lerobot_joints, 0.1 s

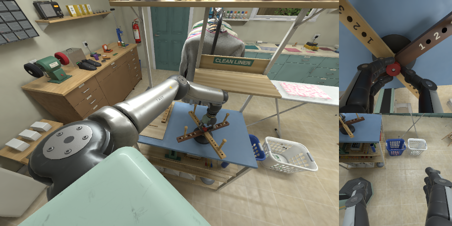R joints 72 135 -85 118 -38 31 146, 308 -575 1180, 63 27 -73, 49 -86 11, 126, tips 0 -75 145, 23 74 147, 0 74 147, -23 74 147. L joints 86 14 -120 52 -63 15 -118, 657 186 936, 0 1 -100, 33 -94 -1, 28, tips 0 19 144, 23 -11 144, 0 -27 147, -23 -11 144. Torso joints 885. Base. Head 42 46. Camera 114 50 1613, 52 47 -72, 67 -74 0
{"right_j1.pos": 71.8, "right_j2.pos": 134.7, "right_j3.pos": -84.8, "right_j4.pos": 118.2, "right_j5.pos": -38.3, "right_j6.pos": 30.7, "right_j7.pos": 146.1, "right_grip.pos": 100, "right_thumb_x.pos": 0.0, "right_thumb_y.pos": -75.3, "right_thumb_z.pos": 145.1, "right_index_x.pos": 23.0, "right_index_y.pos": 73.6, "right_index_z.pos": 146.7, "right_middle_x.pos": 0.0, "right_middle_y.pos": 73.6, "right_middle_z.pos": 146.7, "right_ring_x.pos": -23.0, "right_ring_y.pos": 73.6, "right_ring_z.pos": 146.7, "left_j1.pos": 86.2, "left_j2.pos": 13.7, "left_j3.pos": -120.2, "left_j4.pos": 51.6, "left_j5.pos": -62.6, "left_j6.pos": 15.2, "left_j7.pos": -117.8, "left_grip.pos": 22, "left_thumb_x.pos": 0.0, "left_thumb_y.pos": 19.1, "left_thumb_z.pos": 144.2, "left_index_x.pos": 23.0, "left_index_y.pos": -10.6, "left_index_z.pos": 144.0, "left_middle_x.pos": 0.0, "left_middle_y.pos": -26.7, "left_middle_z.pos": 147.3, "left_ring_x.pos": -23.0, "left_ring_y.pos": -11.2, "left_ring_z.pos": 144.0, "t1.pos": 884.6, "forward.pos": 0.0, "left.pos": 0.0, "turn_left.pos": 0.0, "pan.pos": 42.0, "tilt.pos": 45.8}

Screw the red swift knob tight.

{"right_j1.pos": 71.8, "right_j2.pos": 134.7, "right_j3.pos": -84.8, "right_j4.pos": 118.2, "right_j5.pos": -38.3, "right_j6.pos": 30.6, "right_j7.pos": 146.1, "right_grip.pos": 100, "right_thumb_x.pos": 0.0, "right_thumb_y.pos": -75.3, "right_thumb_z.pos": 145.1, "right_index_x.pos": 23.0, "right_index_y.pos": 73.6, "right_index_z.pos": 146.8, "right_middle_x.pos": 0.0, "right_middle_y.pos": 73.6, "right_middle_z.pos": 146.8, "right_ring_x.pos": -23.0, "right_ring_y.pos": 73.6, "right_ring_z.pos": 146.8, "left_j1.pos": 88.9, "left_j2.pos": 13.3, "left_j3.pos": -127.0, "left_j4.pos": 54.5, "left_j5.pos": -57.6, "left_j6.pos": 19.2, "left_j7.pos": -139.6, "left_grip.pos": 9, "left_thumb_x.pos": 0.0, "left_thumb_y.pos": 6.9, "left_thumb_z.pos": 140.1, "left_index_x.pos": 23.0, "left_index_y.pos": -10.5, "left_index_z.pos": 144.2, "left_middle_x.pos": 0.0, "left_middle_y.pos": -10.7, "left_middle_z.pos": 143.4, "left_ring_x.pos": -23.0, "left_ring_y.pos": -11.9, "left_ring_z.pos": 144.3, "t1.pos": 884.6, "forward.pos": 0.1, "left.pos": 0.1, "turn_left.pos": 0.0, "pan.pos": 42.0, "tilt.pos": 45.8}
